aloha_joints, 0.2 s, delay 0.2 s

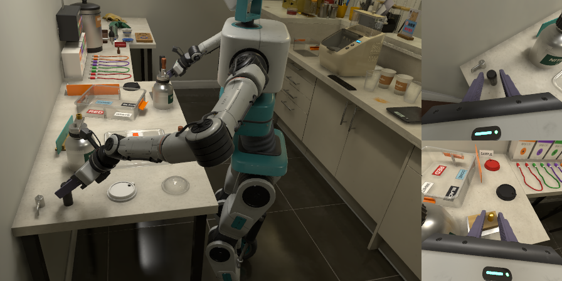R joints 51 91 -85 100 -124 11 33, 499 -517 864, 73 4 -68, 5 -100 0, 36. L joints 51 78 -78 106 -142 29 50, 549 395 862, 71 -8 -70, -12 -99 0, 47. Torso joints 388. Base. Camera 73 1150 1521, 6 -86 -50, -99 -11 7
[0.895, 1.356, -1.364, 1.851, -2.483, 0.511, 0.874, 0.36, 0.889, 1.596, -1.478, 1.744, -2.162, 0.193, 0.571, 0.28, 0.388, 0.000, 0.000, 0.000]

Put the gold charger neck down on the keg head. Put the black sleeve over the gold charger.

[0.895, 1.356, -1.364, 1.852, -2.482, 0.512, 0.875, 0.18, 0.890, 1.597, -1.478, 1.746, -2.169, 0.195, 0.578, 0.10, 0.388, 0.000, 0.000, 0.000]
